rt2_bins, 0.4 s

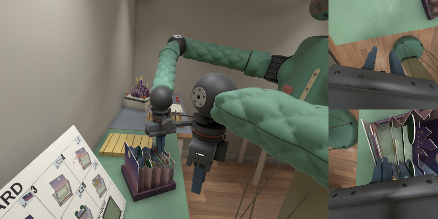R 655 43 123, -6 6 -100, 91 41 -3, 1. L 577 333 224, 0 0 -100, -43 -90 0, 30. Camera 694 681 519, -6 -94 -33, -100 3 8

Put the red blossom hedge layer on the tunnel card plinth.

0 126 132 93 114 124 128 254 128 128 128 128 128 128 185
